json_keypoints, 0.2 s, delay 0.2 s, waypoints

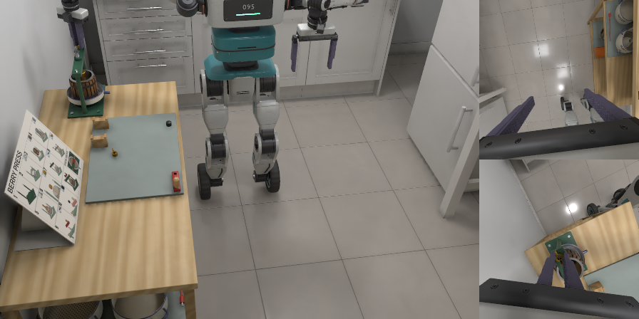R 19 -714 234, 0 0 -100, 57 82 0, 19. L 492 181 335, 0 0 -100, 0 -100 0, 128. Base. Camera 2125 -373 1354, -74 13 -66, 16 99 1
{"right": {"points": [18.9, -713.8, 354.3, 8.0, -729.9, 234.3, 30.2, -697.6, 234.3]}, "left": {"points": [491.8, 181.2, 454.7, 492.0, 107.2, 334.7, 491.9, 255.2, 334.7]}, "base": [0.0, 0.0, 0.000]}

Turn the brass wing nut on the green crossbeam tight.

{"right": {"points": [18.7, -713.4, 354.3, -7.7, -741.2, 234.3, 45.6, -685.7, 234.3]}, "left": {"points": [491.7, 181.2, 454.6, 491.9, 107.2, 334.6, 491.8, 255.2, 334.7]}, "base": [0.6, 0.0, 0.000]}
